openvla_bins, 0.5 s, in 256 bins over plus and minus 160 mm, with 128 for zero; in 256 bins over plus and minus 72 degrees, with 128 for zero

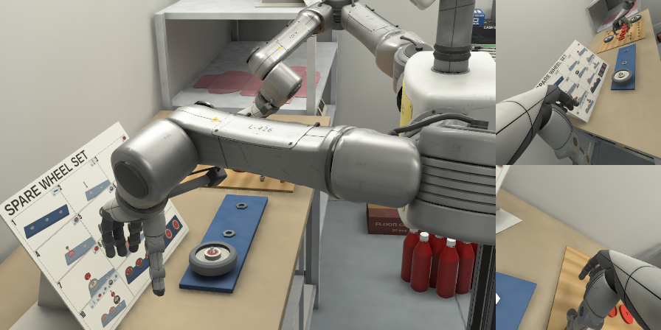R -14 -28 1564, 1 92 40, -88 -18 44, 40, tips 13 12 129, 16 89 131, 7 47 80, -11 44 71. L -149 144 861, 3 91 41, 55 33 -77, 104, tips 9 10 133, 25 -112 135, 6 -113 135, -11 -113 131. Base. Camera 708, -4 -91 -41

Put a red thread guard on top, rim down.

142 88 218 129 138 130 99 128 128 128 128 128 128 128 128 128 128 128 128 128 128 128 128 128 128 255 128 128 128 128 128 128 128 128 128 128 128 128 128 128 128
